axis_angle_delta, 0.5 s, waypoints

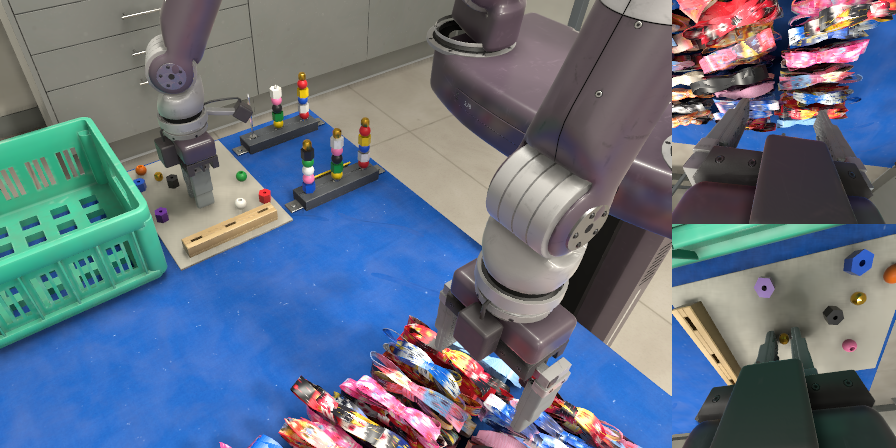R 464 -342 19, 0 0 -100, 1 -100 0, 22. L 373 179 107, 0 0 -100, 0 -100 0, 94. Base. Camera 650 329 566, -41 -61 -68, -83 56 0

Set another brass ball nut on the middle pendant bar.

right position: 0.0 0.0 -0.1; gripper: 0.0
left rotation: 0.35 -0.94 0.04 0.1
base: 0.0 0.0 0.0
